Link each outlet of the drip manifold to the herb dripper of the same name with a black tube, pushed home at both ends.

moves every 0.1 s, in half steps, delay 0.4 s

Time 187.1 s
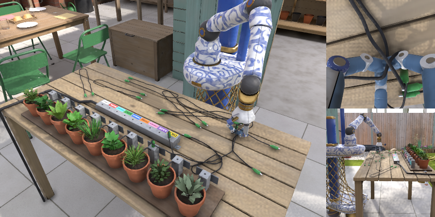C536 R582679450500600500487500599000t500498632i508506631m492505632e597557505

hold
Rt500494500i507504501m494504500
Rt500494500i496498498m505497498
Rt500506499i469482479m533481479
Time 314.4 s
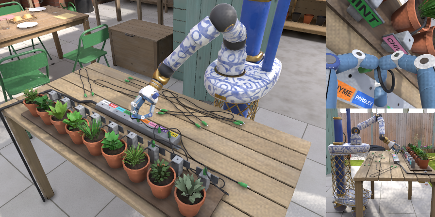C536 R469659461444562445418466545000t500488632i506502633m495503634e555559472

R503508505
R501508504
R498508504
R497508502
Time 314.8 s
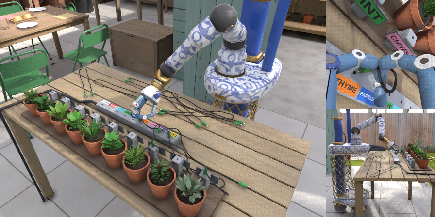C536 R471660462444562445418466545000t500488632i506502633m495503634e555560472

R496508501
R494508502
R500500500
hold
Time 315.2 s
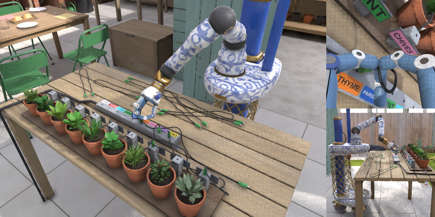C536 R471662463444563445418466545000t500488632i506502633m495503634e554561471

hold
hold
hold
hold
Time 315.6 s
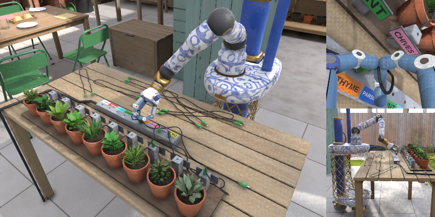C536 R471663463444563445418466545000t500488632i506502633m495503634e553562471

hold
hold
R501502502
hold
hold
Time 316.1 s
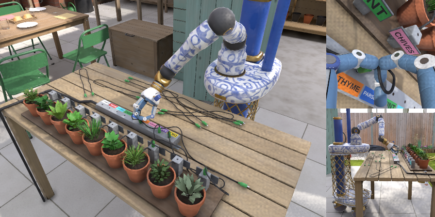C536 R471663463444563445418466545000t500488632i506502633m495503634e553562471

R498502501
hold
hold
hold
R497502502
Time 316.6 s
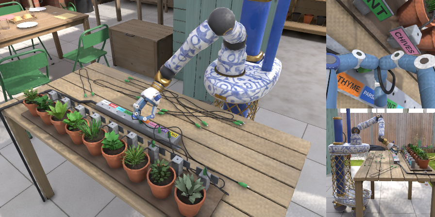C536 R471663463444562445418466545000t500488632i506502633m495503634e553562471

hold
R497502502
R500504503
hold
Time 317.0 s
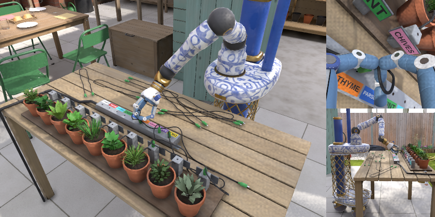C536 R471663463444562445418466545000t500488632i506502633m495503634e553562471

hold
R500504500
hold
hold
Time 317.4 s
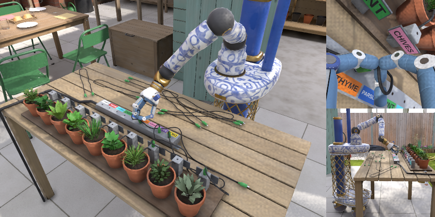C536 R470663463444562445418466545000t500488632i506502633m495503634e553562471

R501504502509500491500i492496494
R504502502517500483500t500504498i493497495m507496495
R505502504522500479500t500503498i493497496m506496495
R505502504522500479500i494497496
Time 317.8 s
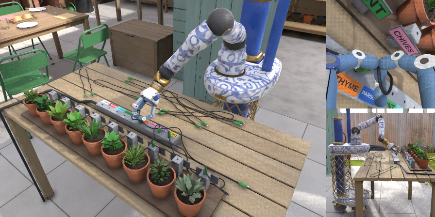C536 R470663463444562445418466545000t500488632i506502633m495503634e553562471

R505502504521500478500t500502499i494498497m505497496
R503502505523500476500
R503502505524500478500i495498497
R502502503522500479500m505497497
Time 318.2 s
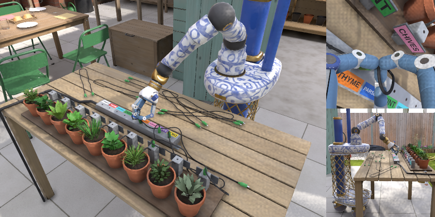C536 R471664464452575453414471542000t500488632i506502633m495503633e554556475

R502504503522500479500
R503504505522500479500
R503506505521500478500
R502506503521500478500
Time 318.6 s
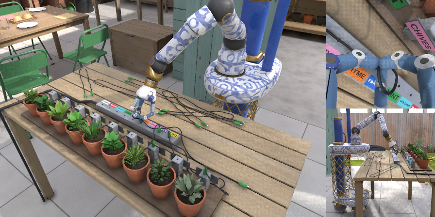C536 R472664465464586465410478538000t500488632i506502633m495503633e553552479

R501506502522500479500
R500508500524500478500
R499506498521500478500
R500504500519500479500m505498497
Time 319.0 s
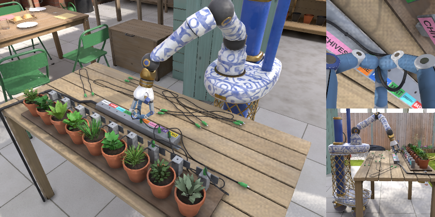C536 R473664466480596480407488535000t500488632i506502633m495504634e552557475

R501502502513500488500
hold
hold
hold
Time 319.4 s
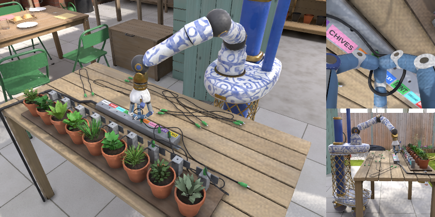C536 R473665467497600496406498534000t500489632i506501633m494503634e548567471

hold
hold
hold
hold
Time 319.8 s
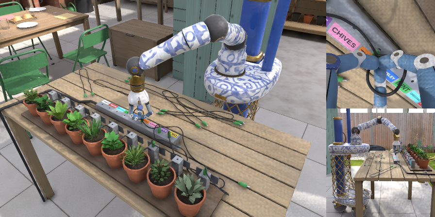C536 R474666467500600500406500534000t500489632i506501633m494503634e548568471

Rt500501500i496500498m504498497
Rt500497500i501503499m499501498
Rt500493501i508507500m492505499
Rt500491501i511508500m489507499
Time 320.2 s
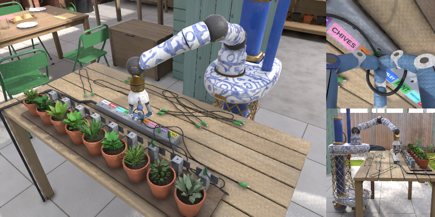C536 R474666467500600500406500534000t500489632i506501633m494503634e548568471

hold
Rt500497500
hold
hold
